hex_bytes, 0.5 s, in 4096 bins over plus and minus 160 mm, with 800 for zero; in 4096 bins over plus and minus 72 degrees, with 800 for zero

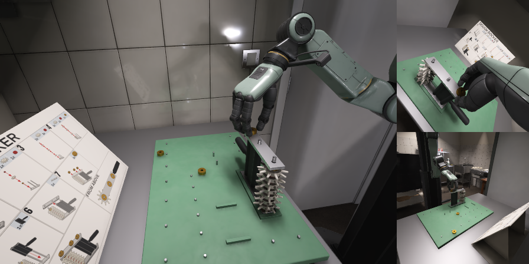R 143 230 462, 0 100 0, -89 0 -45, 28, tips 19 32 149, 31 79 150, 8 80 150, -14 48 80. Base. Camera 422, -2 46 89, 100 4 0

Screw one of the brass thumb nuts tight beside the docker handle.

7FA7FF7FF7FD8044B4C19800800800800800800800800800800800800800800800
